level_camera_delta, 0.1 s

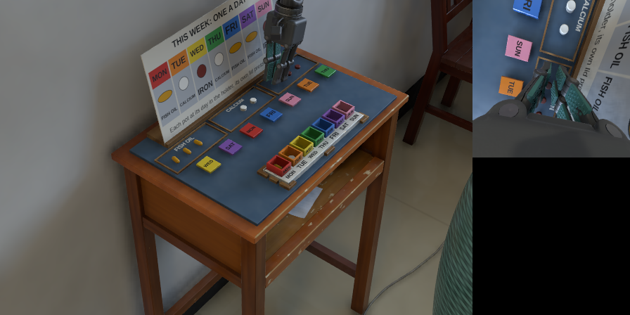R 82 1090 1527, -16 97 -20, -78 0 63, 12. Camera 1929, -1 66 75, 100 1 0

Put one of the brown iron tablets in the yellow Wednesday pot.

R501479490500500500497
